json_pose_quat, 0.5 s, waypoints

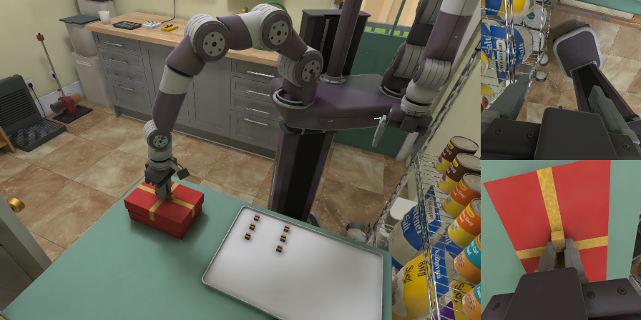R 171 -617 100, 1 -5 -100, -83 55 -4, 16. L 252 68 277, -1 0 -100, -56 -83 0, 94. Base. Camera 794 -519 738, -75 17 -64, 19 98 4
{"right": {"position": [0.171, -0.617, 0.100], "rotation": [0.008, 0.472, -0.881, 0.027], "gripper": 0.016}, "left": {"position": [0.252, 0.068, 0.277], "rotation": [0.001, -0.956, 0.293, 0.004], "gripper": 0.094}, "base": [0.000, 0.000, 0.000]}

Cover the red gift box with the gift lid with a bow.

{"right": {"position": [0.173, -0.624, 0.088], "rotation": [0.007, 0.469, -0.883, 0.001], "gripper": 0.000}}
